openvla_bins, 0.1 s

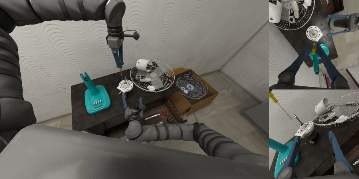R -16 60 628, -8 -61 79, 94 22 27, 110. L -86 -151 528, -1 60 80, -20 78 -59, 14. Camera 942, 0 -58 -81

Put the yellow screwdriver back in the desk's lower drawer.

139 119 124 112 117 145 145 126 124 123 128 106 97 0
